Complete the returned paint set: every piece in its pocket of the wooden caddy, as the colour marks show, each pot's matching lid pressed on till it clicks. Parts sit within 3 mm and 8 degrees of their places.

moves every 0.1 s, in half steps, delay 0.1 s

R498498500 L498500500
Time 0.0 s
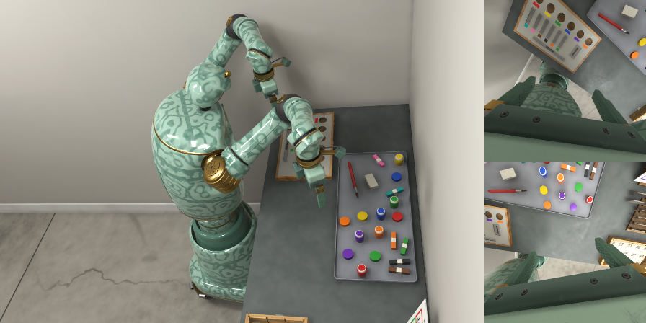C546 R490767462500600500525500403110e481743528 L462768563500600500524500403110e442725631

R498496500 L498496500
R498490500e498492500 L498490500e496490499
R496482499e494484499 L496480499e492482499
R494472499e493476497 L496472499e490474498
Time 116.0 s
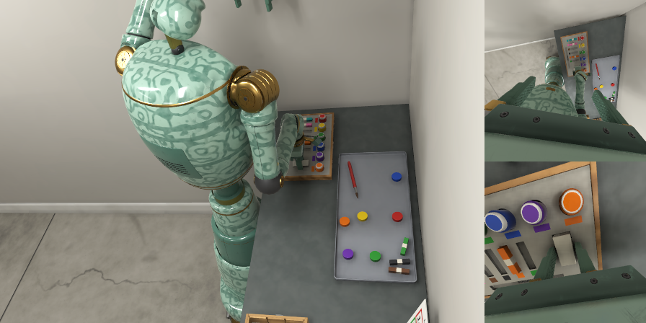C546 R479842557502600500486501401037e455778488 L463692596500600500584500446110e394649615

R511474484
R522476470498502498534
R536480448498504498500
R552484428498506498500e519484442
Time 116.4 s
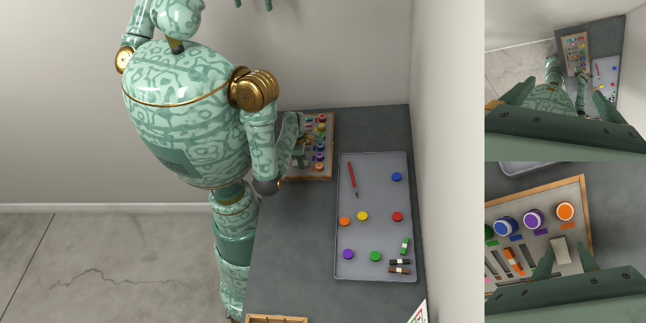C546 R482837553503600500485500401060e454778485 L463692597500600500584500446110e394649615

R563486412499506496500e530476428
R571488403499506496500e531470422
R574492398499508496500e529464422
R574494398499508496500e530460426
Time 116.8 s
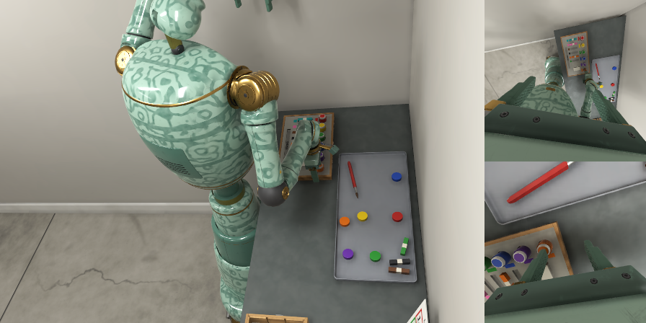C546 R495834534505600499481500402071e459773471 L463692596500600500584500446110e394649615

R572494398499508496500e529456430
R572496398499508496500
R574498398497508493500
R574500398497508493500
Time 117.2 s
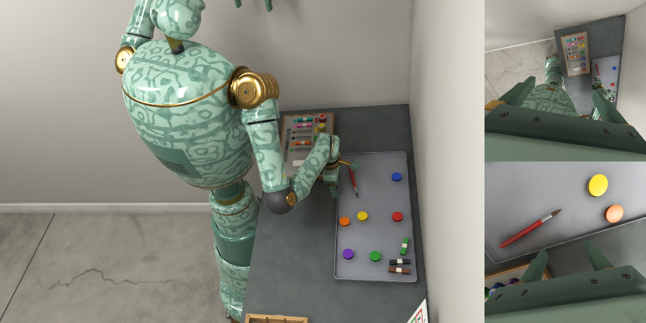C546 R511833512508600498475500403071e465764456 L463692596500600500584500446110e394649615

R574500398499508496500
R572500398499508496500
R574502398497508495500
R572504399497508495500
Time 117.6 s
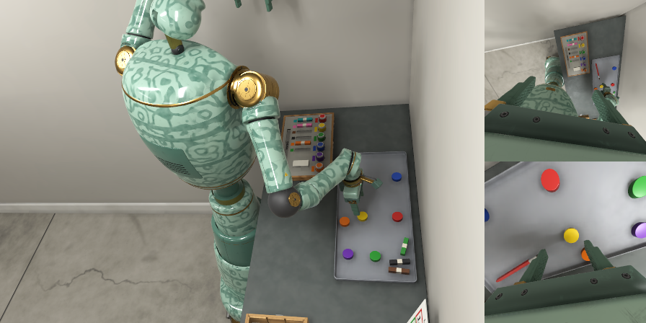C546 R527834491511599497469500405071e469755447 L463692596500600500584500446110e394649615

R572506398497508493500
R572506399497506493500
R566508407497506495500
R558510417499506496500
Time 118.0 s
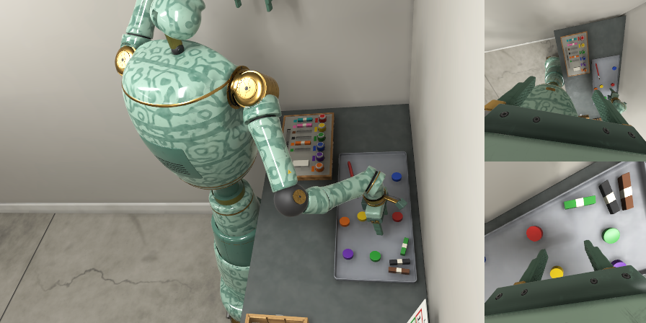C546 R542835470514599495465500406071e474749443 L463692596500600500584500446110e394649615

R547512434499506496500
R536512450
R520514469498502498500
R512514482
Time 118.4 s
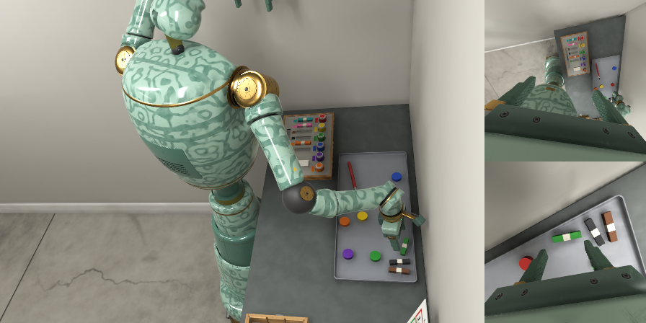C546 R551838457516599494462500408071e480748444 L463692596500600500584500446110e394649615

R503512493
R500508498
R500506500
hold
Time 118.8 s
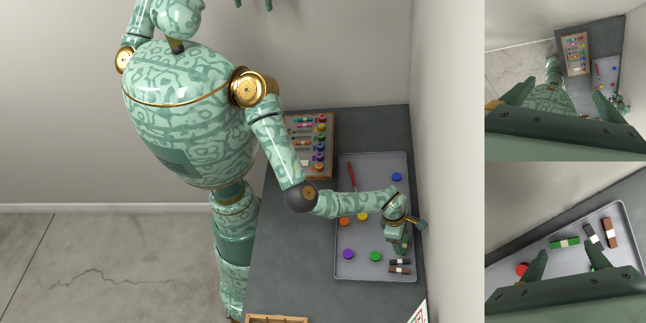C546 R552840455516598494461500408071e481750445 L463692596500600500584500446110e394649615

hold
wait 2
R498508502500502500500
R498516502
R500518502
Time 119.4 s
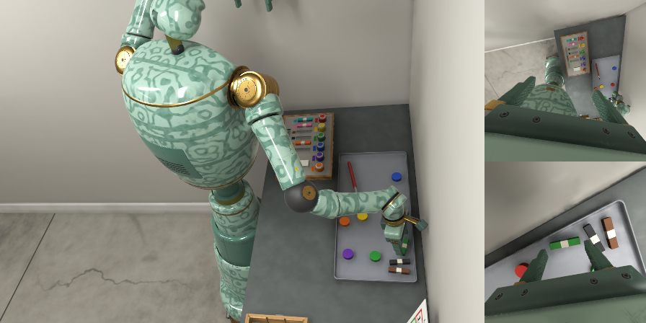C546 R552840455516598493461500408071e482750446 L463692596500600500584500446110e394649615

R500514500
R500508500
R498504500
hold
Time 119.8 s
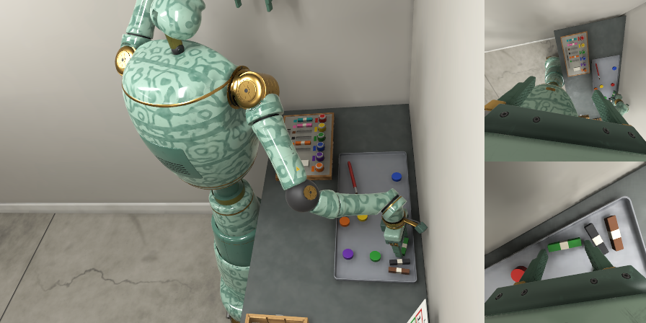C546 R552844456516598493460500408071e482752448 L463692596500600500584500446110e394649615

hold
R500498500500500500482
hold
hold
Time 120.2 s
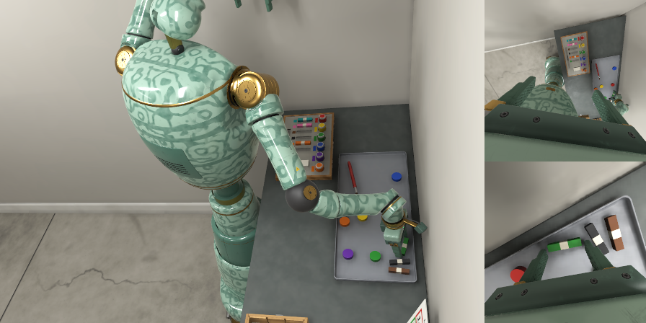C546 R552844456516598493460500408069e482752448 L463692596500600500584500446110e394649615

R500500500
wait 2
R500494500
R500490500
R500482500
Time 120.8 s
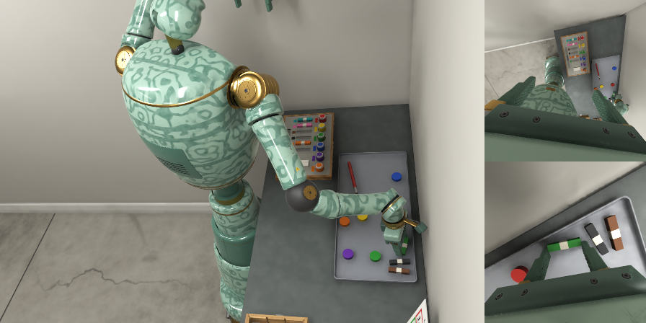C546 R552844456516598493460500408061e482752448 L463692596500600500584500446110e394649615

R498474502
R491462517500494500500
R480456533500484500500
R467458555500474502500
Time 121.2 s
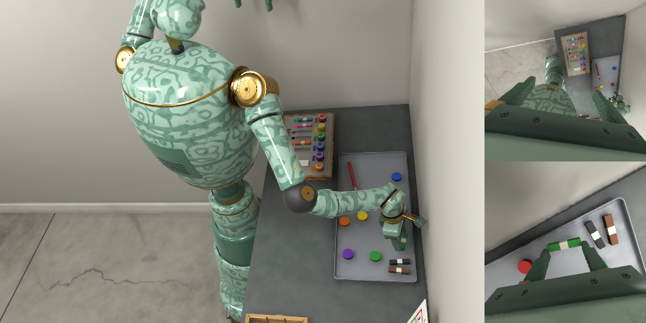C546 R551837458517598494463500407061e481749445 L463692596500600500584500446110e394649615

R455466575500466502500
R446474594500460500500
R440478605502456500500
R435484608502454502500
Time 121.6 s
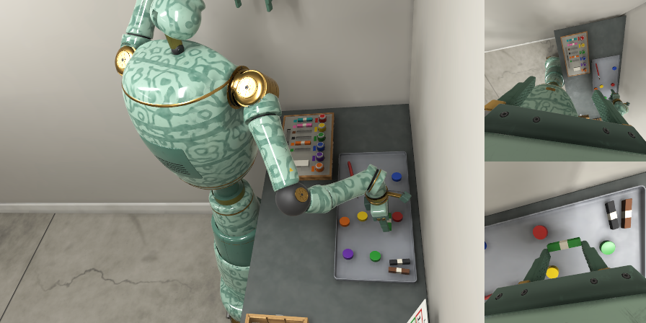C546 R541831475518598497488499401061e476745441 L463692596500600500584500446110e394649615

R435488608502452502500
R437492610502450502500
R437494608500452500500
R435496610500452500500
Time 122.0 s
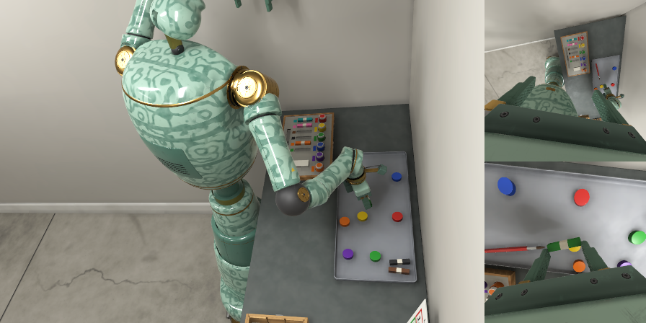C546 R528828497517598503523499403061e476746442 L463692596500600500584500446110e394649615

R435498610502452502500
R435498608502452502500e519540540
R435500606502452500500
R435502608502452500500
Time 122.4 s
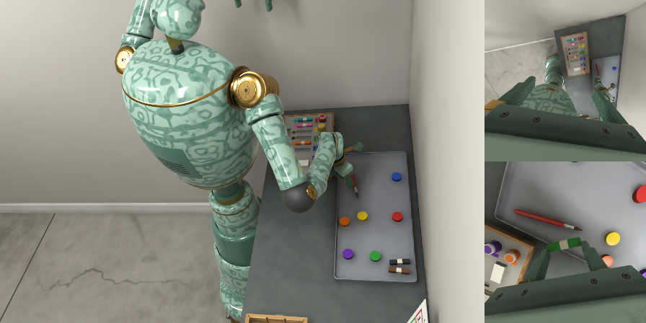C546 R514828520515599509555499417061e480753448 L463692596500600500584500446110e394649615

R435502608500452502500
R435502608500452502500
R435504608502452502500
R435504606502452500500
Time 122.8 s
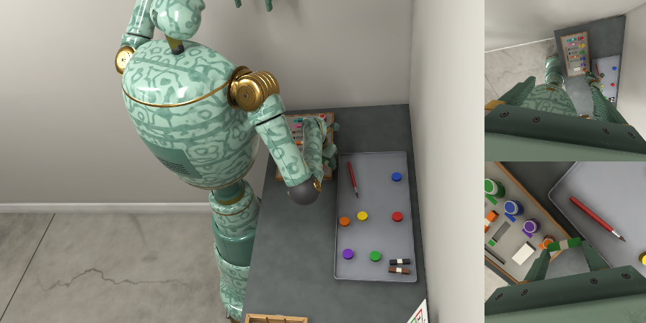C546 R501828543511599513581498441061e483764462 L463692596500600500584500446110e394649615

R433504606502452500500
R439504598502456500500
R447506586502462500500
R457506567502470500500
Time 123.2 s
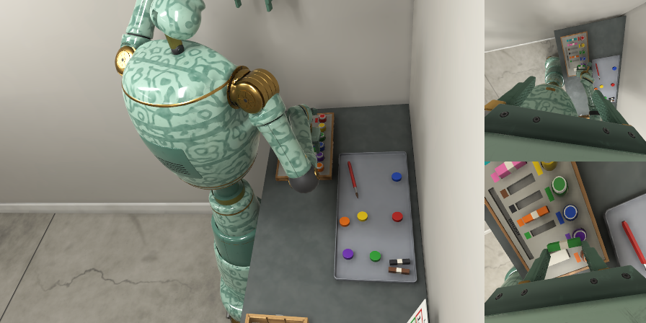C546 R489830562507599516594499467061e483773480 L463691596500600500584500446110e394649615

R466506551500476502500
R478506532500486502500
R488506520502492500500
R495508507
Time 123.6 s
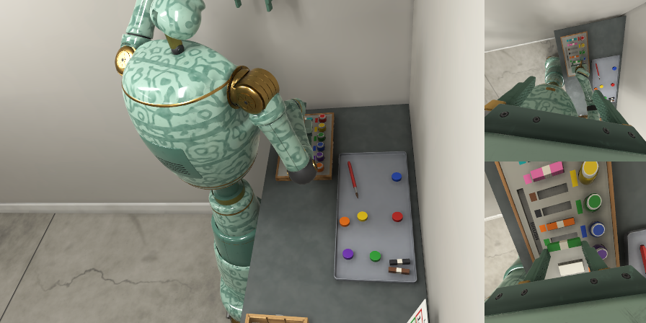C546 R482831573504599516599499485061e482776492 L463692597500600500584500446110e394649615

R498508502
hold
hold
hold
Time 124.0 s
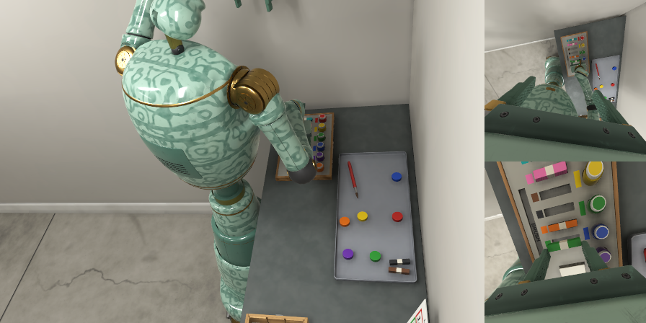C546 R481833574503598517599499486061e482776492 L463692596500600500584500446110e394649615

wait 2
R502516498498500500500
R505530497
R502532498
R500526500
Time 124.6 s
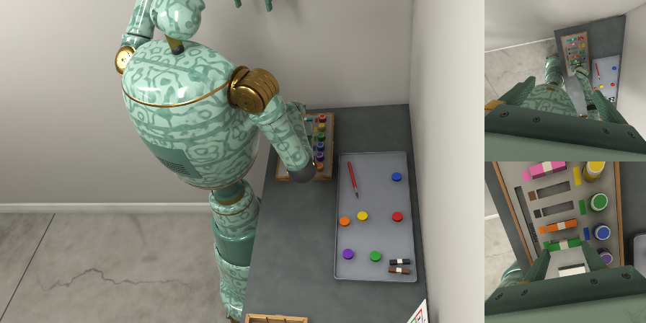C546 R482836574503599516599499486061e482776493 L463692596500600500584500446110e394649615

R500520500
R500514500
R498510500
R498506500
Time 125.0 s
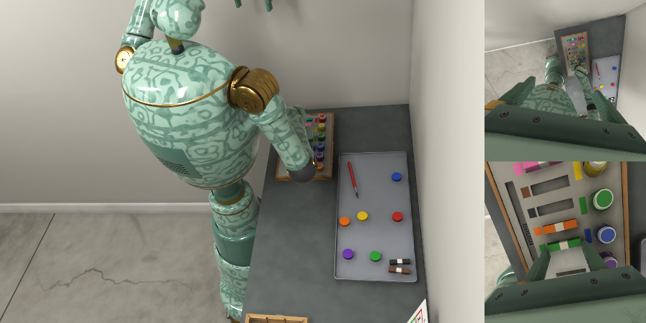C546 R482841574504599516599499486061e482777493 L463692596500600500584500446110e394649615

hold
hold
hold
R500500498500500500510
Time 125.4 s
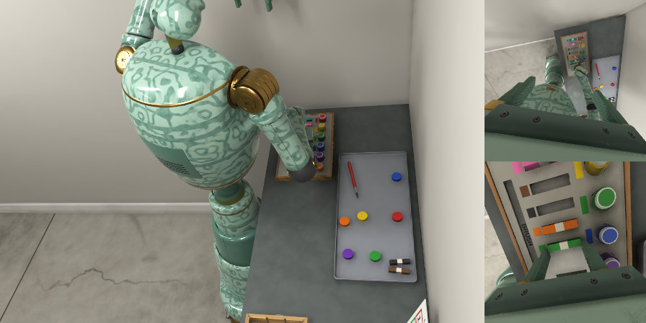C546 R482841574503599516599499486061e482777493 L463692596500600500584500446110e394649615

R500500498500500500508
hold
hold
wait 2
R500490500
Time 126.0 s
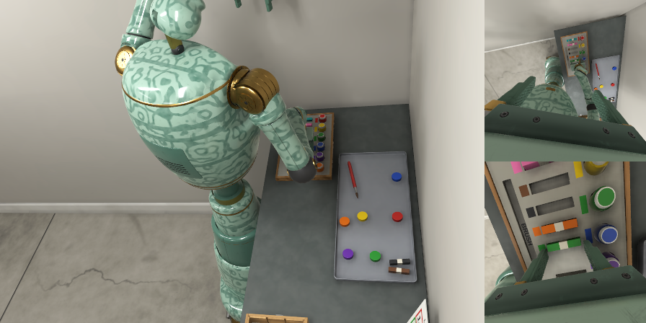C546 R482842574503599516599499486069e482777493 L463692596500600500584500446110e394649615

R502478498
R512470488498498500500
R527466475498496500460
R547468458496494501460
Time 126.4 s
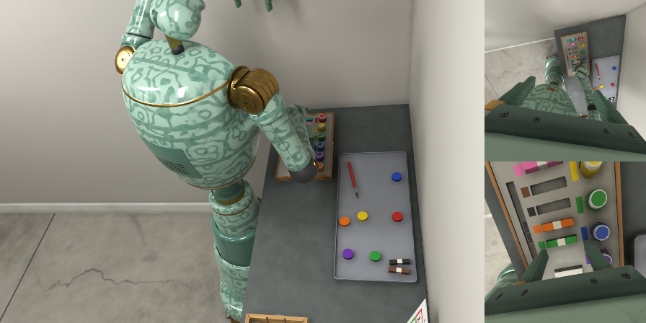C546 R483837572503599516599499487069e483776492 L463692597500600500584500446110e394649615

R564476441493494503460
R579486427491492502488
R588492421489490502500
R593498416490490500500
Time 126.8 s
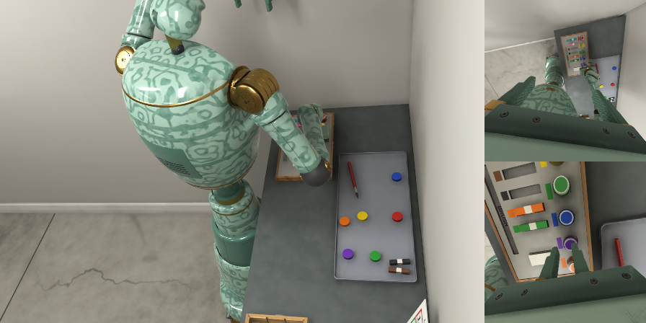C546 R498832559501599511600499492024e493770483 L463692596500600500584500446110e394649615

R593502418490490500500e548450452
R584510422490492500500e536456460
R574514432492492500500e528464471
R559518446494494501500
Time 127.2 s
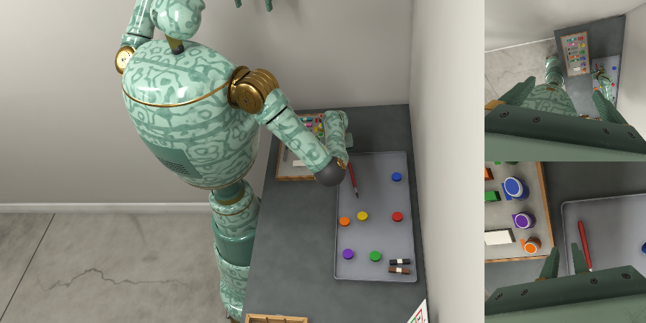C546 R516834543500600504600500499024e503760472 L463692596500600500584500446110e394649615

R544520459494496501500
R529524473496496499500
R517524485
R505518493
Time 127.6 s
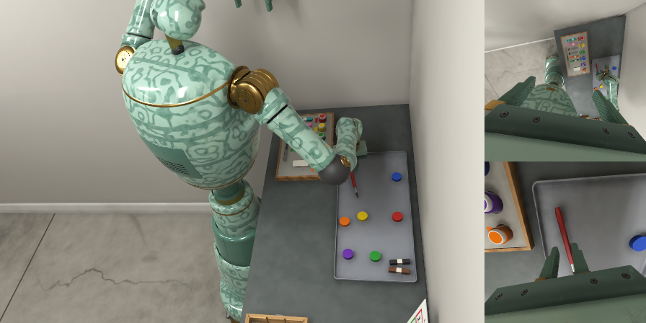C546 R525838535500600500600500503024e506756470 L463692596500600500584500446110e394649615

R500510498
R500506500
R500502500
hold
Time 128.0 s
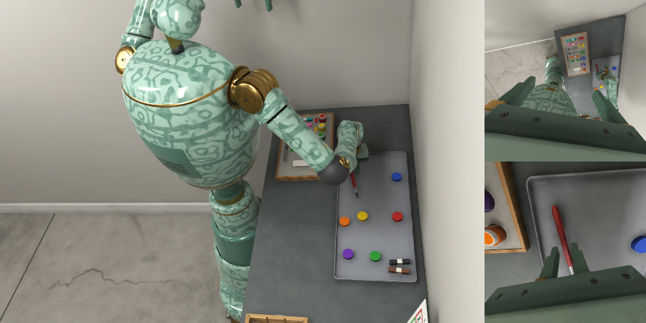C546 R526841534500600500600500503024e505757470 L463692596500600500584500446110e394649615

hold
hold
R498510498498498500500
R496520497
R496522499500498500500
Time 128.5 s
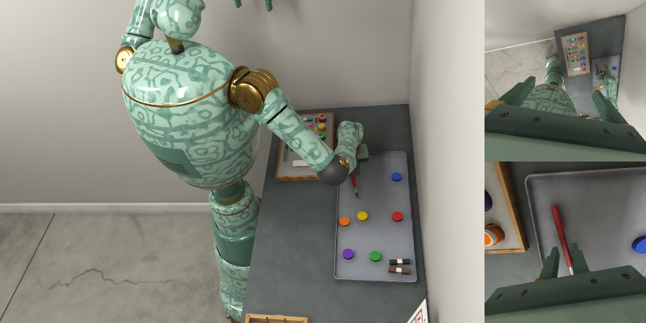C546 R526841534500600500600500503024e505757471 L463692596500600500584500446110e394649615

R498516500
R500510500
hold
R500502500
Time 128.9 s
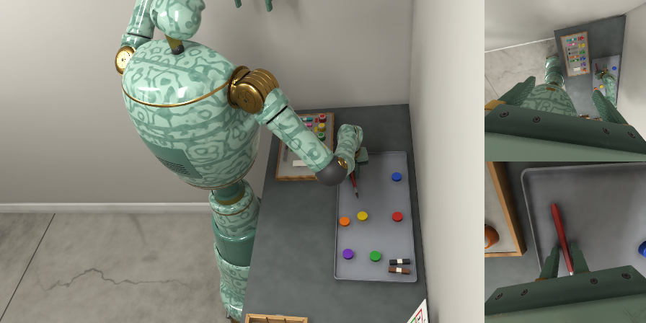C546 R525845534500600500600500504024e504759472 L463692596500600500584500446110e394649615

R500500500500500500483
hold
hold
hold
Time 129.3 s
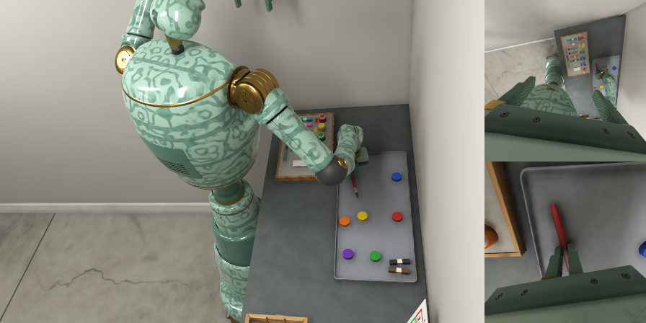C546 R525845534500600500600500504011e504759472 L463692596500600500584500446110e394649615

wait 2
R498494500500500500504
R498488500
R500482500
R498474502
R488460510
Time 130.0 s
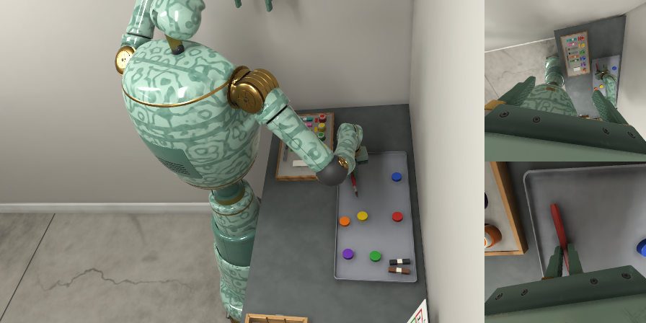C546 R525843534500600500600500504011e505758471 L463692596500600500584500446110e394649615

R473448523500502500500
R456450541500504500500
R443460556500506500500e489524528
R428470570500506502500e477542547
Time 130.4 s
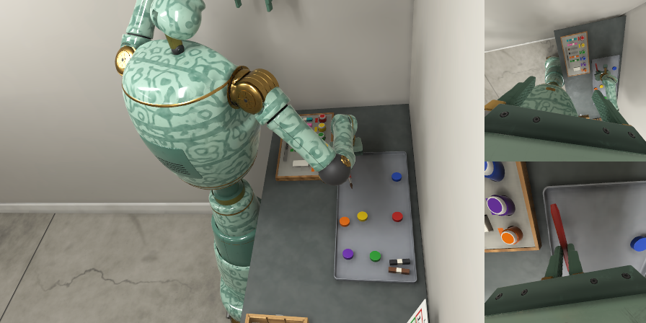C546 R522835537501600500600499503011e506757471 L463692596500600500584500446110e394649615

R418478578500506502500
R414486581500508500500
R413492583500508500500
R414496581500508500500
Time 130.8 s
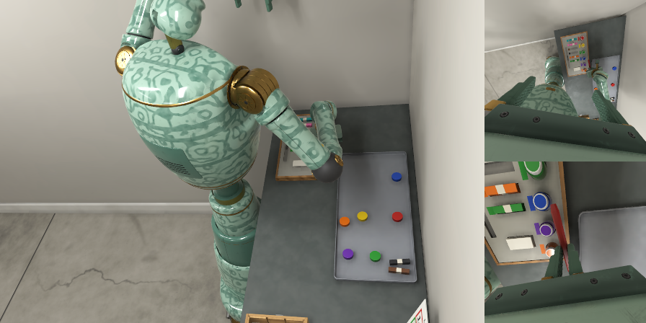C546 R504829554500600500600500498011e501766482 L463692596500600500584500446110e394649615

R414500581500508500500
R416504580500508500500e440536582
R416504580500506500500
R421506575500506500500
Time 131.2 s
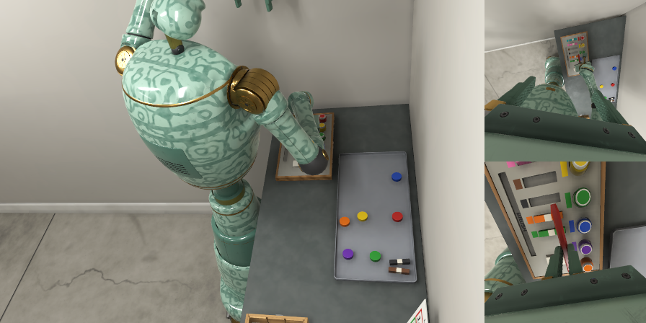C546 R486829572500600499600500491011e490775499 L463692596500600500584500446110e394649615

R431506564500506500500
R446508551500506500500
R458508539
R473508525502502500500
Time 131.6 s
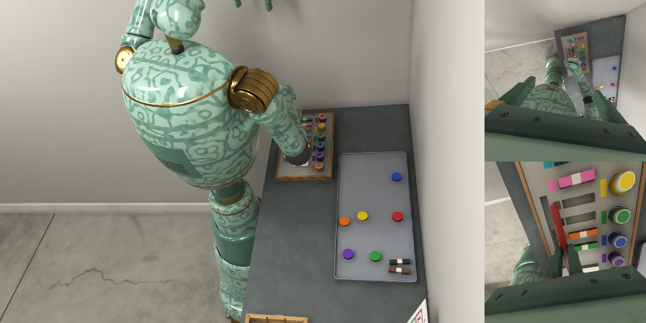C546 R473831584501600499599499488011e479778514 L463692597500600500584500446110e394649615

R485508514
R493510507
R498508502
R500504498
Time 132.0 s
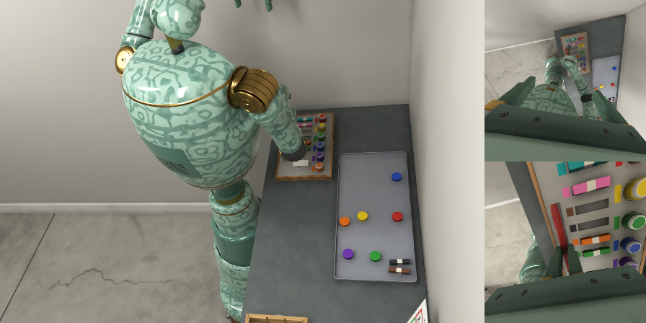C546 R467833589501600499599499486011e477777518 L463692596500600500584500446110e394649615

hold
hold
R500500500
hold
hold
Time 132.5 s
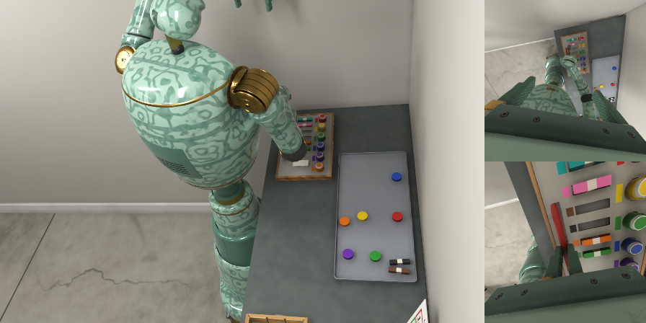C546 R467834589500600499599499486011e477777518 L463692597500600500584500446110e394649615

hold
R500514500500502500500
R500528502498502500500
R500530502
R500526500
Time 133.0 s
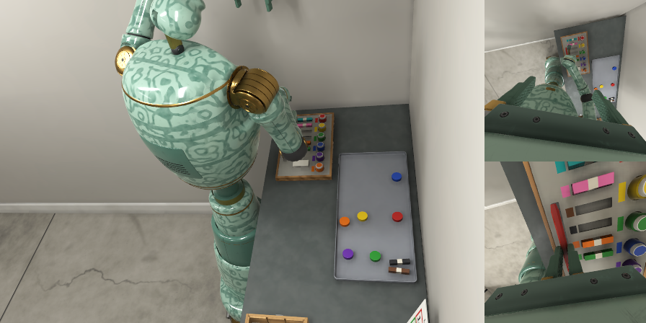C546 R467836589501600499599499485011e477777518 L463692596500600500584500446110e394649615

R498520500
R498514500
R500508500
R500506500
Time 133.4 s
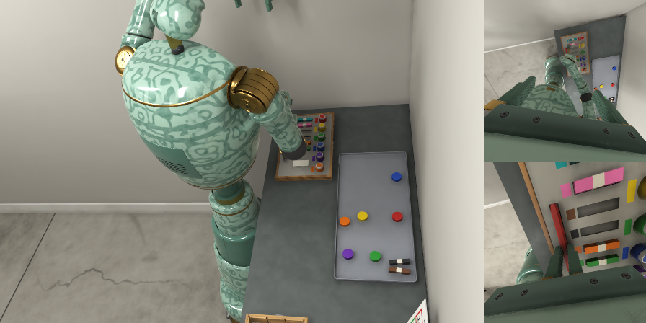C546 R467841590501600498599499486011e477777519 L463692597500600500584500446110e394649615

hold
hold
hold
R500498498500500500511
hold
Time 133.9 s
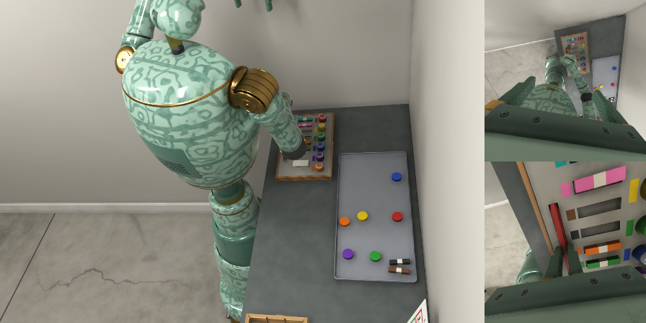C546 R468842590501600499599499485011e477777519 L463692596500600500584500446110e394649615

R500500500
hold
hold
hold
R498488500
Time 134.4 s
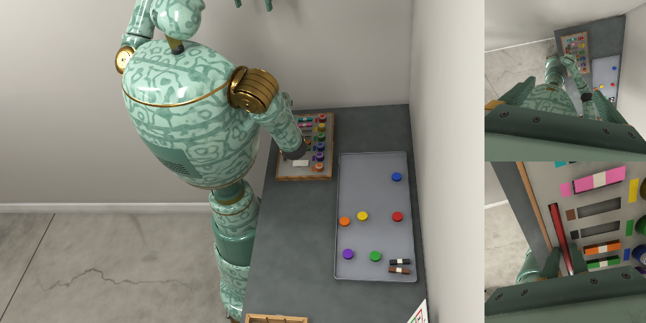C546 R468842590501600498599499485022e477777519 L463692597500600500584500446110e394649615

R501476496500502500500
R509474483500506500500
R521478465502510500500
R533480441502516500500
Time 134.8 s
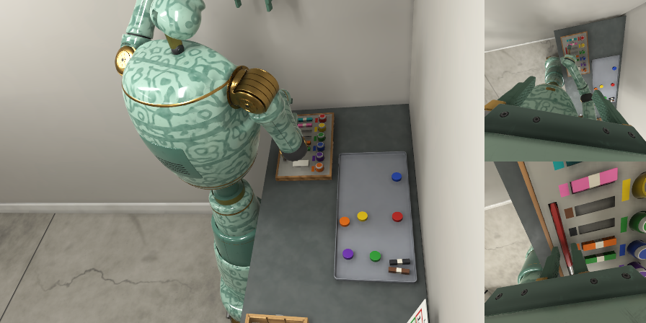C546 R468839589501600499599499484022e477777517 L463692597500600500584500446110e394649615

R543484421502522498500
R555488404502528498500
R561490391502530498500
R564492386502532498500
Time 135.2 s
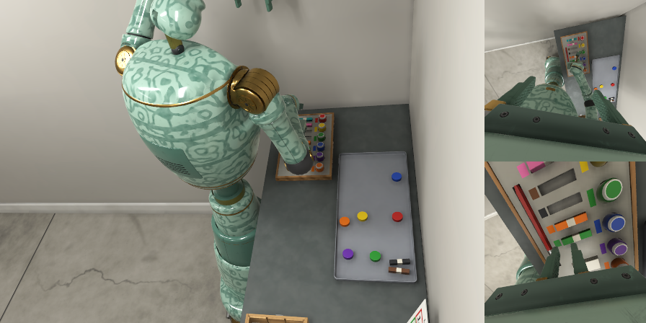C546 R477835573501600501595499469022e481778500 L463692596500600500584500446110e394649615

R566494386502532498500
R566496386502532498500e535448389
R564496386502532498500e535438391
R564496388503532496500
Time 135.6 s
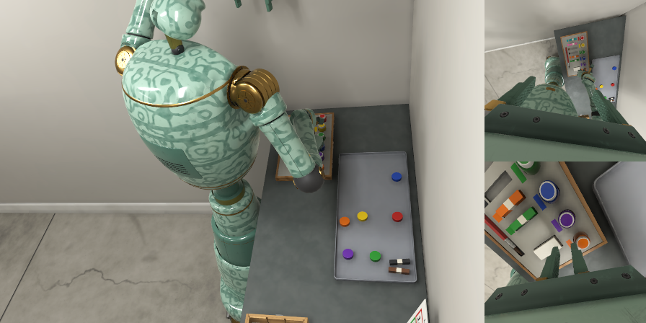C546 R491834549502600503585500448022e488770475 L463692596500600500584500446110e394649615

R564496388503532496500
R564498388501532496500
R564500386501532496500
R566500386501534496500
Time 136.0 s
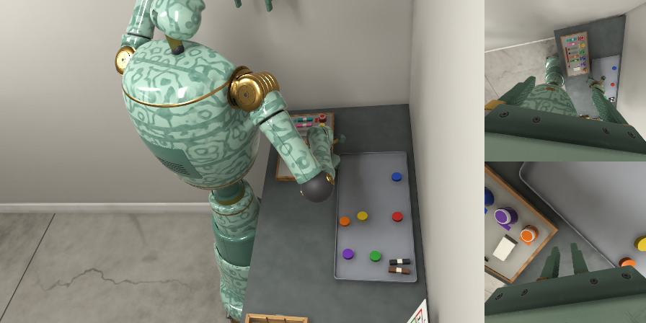C546 R502833529505600505573500432022e493754455 L463692596500600500584500446110e394649615

R566500386503532496500e491426441
R564500388503532496500e483436450
R564502386501532496500e481444458
R566502386499532494500e472462466
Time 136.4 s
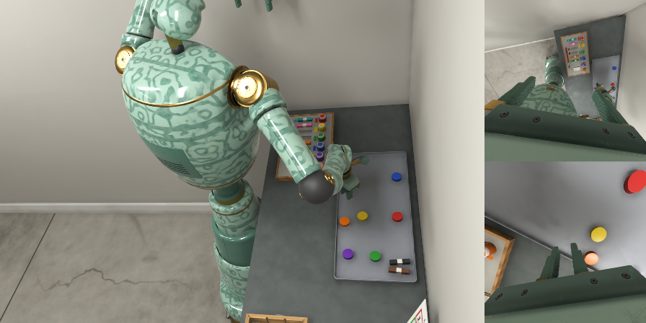C546 R518833502508600506552501415022e492738442 L463692596500600500584500446110e394649615

R566502386499532494500e444492473
R566504384501532494500e421524485
R564506384501532494500e418548501
R562508385499532494500e432562518
